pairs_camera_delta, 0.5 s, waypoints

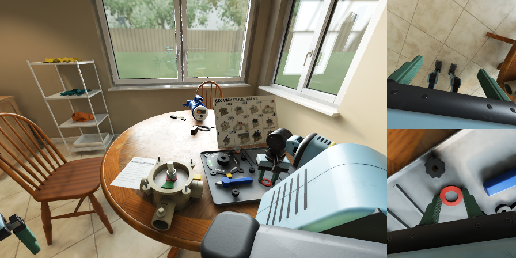R 317 223 646, 0 89 46, -99 -7 12, 42. L -350 255 251, 0 89 45, 56 -38 74, 110. Base. Head -56 27. Camera 1269, 0 -89 -45

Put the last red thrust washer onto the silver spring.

R: position x=-13 y=-27 z=-15 grip=-10 | base forward=+0 left=+0 turn_left=+0.0 | head pan=+0.0 tilt=-0.1
